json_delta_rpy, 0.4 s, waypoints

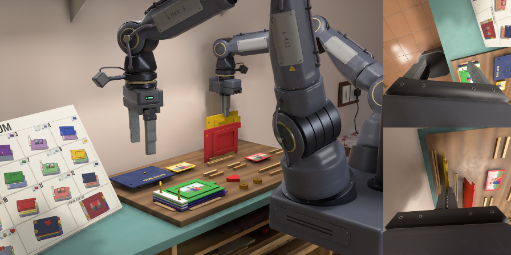R 659 -193 148, 2 0 -100, -100 -1 -2, 2. L 320 430 230, 0 0 -100, 94 -34 0, 96. Base. Camera -524 1078 519, 71 -67 -24, -69 -73 -2

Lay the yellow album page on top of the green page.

{"right": {"position": {"x": -14.5, "y": 13.5, "z": 100.8}, "rotation": {"roll": 0.7, "pitch": 0.5, "yaw": -0.5}, "grip": 0.00}, "left": {"position": {"x": -0.3, "y": 0.0, "z": 0.0}}, "base": {"forward": 0.1, "left": 0.0, "turn_left": 0.0}}
